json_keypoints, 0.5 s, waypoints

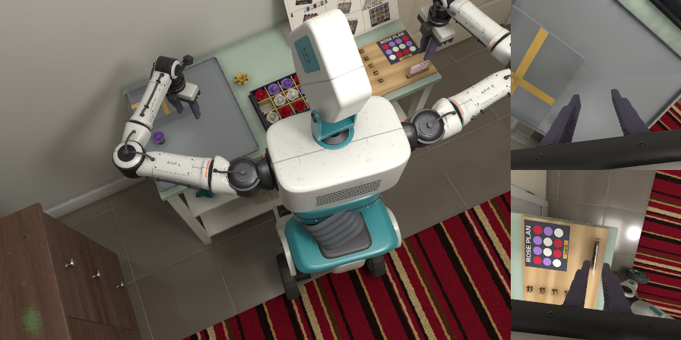R 413 -447 127, 0 1 -100, -99 -15 0, 22. L 444 377 111, 0 -1 -100, -59 -81 0, 56. Base. Camera -426 208 1461, 40 0 -92, -24 -96 -11
{"right": {"points": [412.4, -448.0, 247.1, 433.5, -444.1, 127.1, 391.7, -450.5, 127.0]}, "left": {"points": [444.0, 377.6, 230.9, 421.8, 346.4, 111.1, 466.2, 407.6, 110.7]}, "base": [0.0, 0.0, 0.000]}

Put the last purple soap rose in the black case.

{"right": {"points": [412.4, -447.8, 247.1, 433.5, -444.1, 127.2, 391.7, -450.5, 127.1]}, "left": {"points": [426.0, 511.6, 200.9, 403.6, 480.9, 80.9, 447.9, 542.1, 80.8]}}
